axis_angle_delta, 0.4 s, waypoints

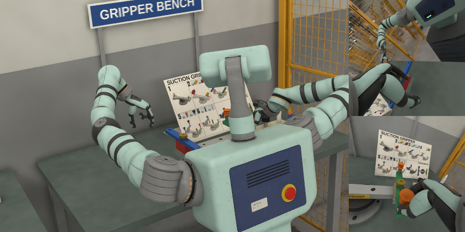R 492 -365 134, 25 42 -87, 87 -50 1, 15, tips 14 23 105, 18 50 105, 3 53 106. L 570 58 234, 0 0 -100, 51 86 0, 31, tips 13 -9 104, 13 -70 105, 6 -37 62. Base. Camera -849 681 845, 83 -44 -36, -49 -87 -7

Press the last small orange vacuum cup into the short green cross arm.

right position: -1.0 -5.5 -0.4; rotation: 0.15 -0.28 -0.95 3.7; gripper: 3.4; thumb: -0.2 -0.7 0.0; index: -0.1 1.2 0.0; middle: 0.1 0.9 0.0
left position: -0.1 0.0 0.0; thumb: 0.1 0.0 0.0; index: 0.0 0.0 0.0; middle: 0.0 0.0 0.0
base: 0.0 0.0 0.0
